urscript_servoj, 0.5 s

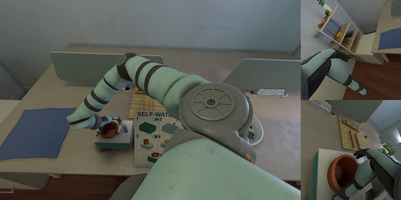R joints 75 37 -107 84 -136 103 -43, 424 -231 854, -2 4 -100, -18 -98 -4, 81, tips 13 -23 96, 18 102 97, 4 101 98. L joints -20 116 58 95 139 -102 54, 385 411 1392, 0 0 -100, -100 0 0, 81, tips 13 10 103, 18 -89 104, 3 -90 105. Torso joints 353. Base. Head -54 48. Camera 56 -62 1482, 37 -54 -75, -81 -59 3
servoj([1.3056, 0.6375, -1.8609, 1.4675, -2.3723, 1.7977, -0.7488]) # right
rq_move(0) # right
set_thumb([0.013, -0.023, 0.096]) # right
set_index([0.018, 0.102, 0.097]) # right
set_middle([0.004, 0.101, 0.098]) # right
servoj([-0.3413, 2.0205, 1.0108, 1.6504, 2.4257, -1.7880, 0.9359]) # left
rq_move(0) # left
set_thumb([0.013, 0.010, 0.103]) # left
set_index([0.018, -0.089, 0.104]) # left
set_middle([0.003, -0.090, 0.105]) # left
set_torso([0.353])
set_base([0.000, 0.000, 0.0000])
set_head([-0.9366, 0.8312])

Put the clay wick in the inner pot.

servoj([1.3743, 0.8050, -1.8825, 1.6103, -2.3579, 1.7949, -0.7840]) # right
set_thumb([0.013, -0.010, 0.103]) # right
set_index([0.018, 0.082, 0.106]) # right
set_middle([0.004, 0.082, 0.105]) # right
servoj([-0.3407, 2.0216, 1.0112, 1.6517, 2.4260, -1.7885, 0.9381]) # left
set_base([0.000, 0.000, 0.0002])
set_head([-0.9343, 0.8311])
